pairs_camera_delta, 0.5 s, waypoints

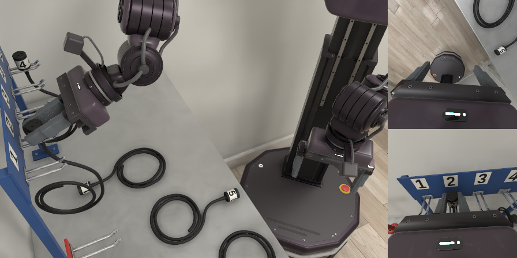R -263 3 561, -84 54 1, -42 -66 62, 25. L 276 105 721, 0 68 73, -94 -25 23, 110. Camera 728, 0 -69 -73

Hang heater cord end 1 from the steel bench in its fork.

R: position x=+0 y=+0 z=+0 rotation rx=-0.2 ry=-0.1 rz=-0.2 grip=+32 | L: position x=+0 y=+0 z=+0 rotation rx=+0.0 ry=-0.1 rz=+0.1
